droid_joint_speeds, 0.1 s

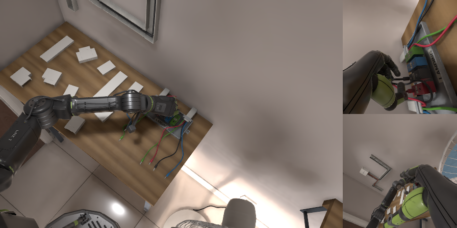R joints -6 69 40 139 -55 41 -109, 307 -169 384, -11 99 -1, 99 11 -1, 96, tips 15 -12 123, 21 106 124, 4 106 125, -13 107 122, -28 104 102. L joints 64 41 -63 78 50 -42 -29, 691 246 59, 56 33 -76, -57 82 -6, 5, tips 18 -32 107, 18 -62 108, 6 -43 74, -10 -40 66, -22 -39 60. Torso joints 400. Base. Camera 321 -88 1043, 33 27 -90, 80 -59 11

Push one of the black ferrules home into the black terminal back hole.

[0.00, 0.00, 0.00, 0.00, 0.00, 0.00, 0.00, 0.00, 0.000, 0.000, 0.000, 0.000, 0.000, 0.000, 0.000, 0.000, 0.000, 0.000, 0.000, 0.000, 0.000, 0.000, 0.000, 0.17, -0.14, 0.08, -0.49, 0.95, -0.29, -0.56, 1.00, 0.000, 0.000, 0.000, 0.000, 0.000, 0.000, 0.000, 0.000, 0.000, 0.000, 0.000, 0.000, 0.000, 0.000, 0.000, 0.000, 0.000, 0.000, 0.00]
